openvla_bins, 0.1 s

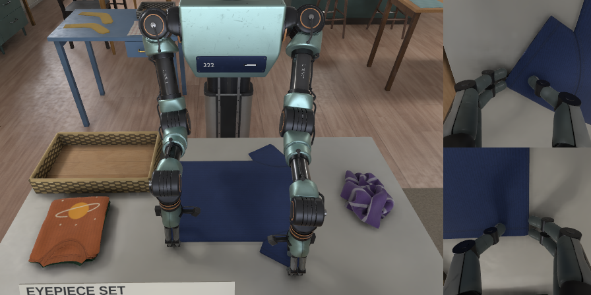R -144 270 988, 0 75 66, 1 66 -75, 37, tips 0 -28 145, 12 26 146, -12 26 146. L 205 330 921, 0 75 66, -1 -66 75, 34, tips 0 27 145, 12 -24 146, -12 -25 146. Base. Camera 872, 0 -75 -66

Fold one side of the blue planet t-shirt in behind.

128 127 129 128 128 128 64 128 132 128 128 125 128 128 125 128 128 128 128 128 128 128 60 128 124 128 128 133 128 128 132 128 128 128 128
